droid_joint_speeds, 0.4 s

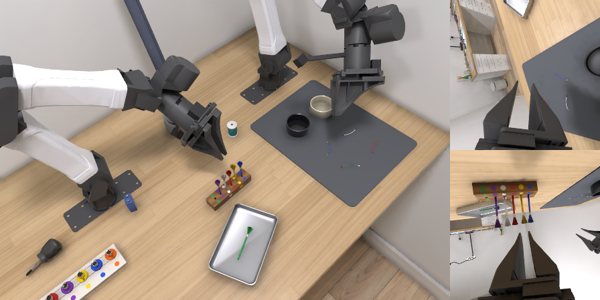R joints 78 -19 138 18 139 38, 231 -37 113, 83 28 -48, -32 95 -2, 14. L joints -10 -17 127 38 54 49, 349 221 153, 53 -50 -68, -51 45 -73, 26. Camera 630 -301 761, -49 35 -80, 65 75 -8

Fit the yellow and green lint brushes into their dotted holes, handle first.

[0.00, 0.00, 0.00, 0.00, 0.00, 0.00, 0.82, 0.70, 0.51, -0.55, -0.01, 0.34, -0.58, 0.65]
